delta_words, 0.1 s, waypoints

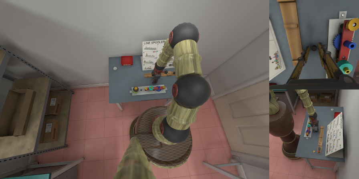R 204 1004 487, 0 100 0, 9 0 -100, 34. Camera 1029, 0 93 36, 100 0 0

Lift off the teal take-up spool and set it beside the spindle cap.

R up 9 cw 1
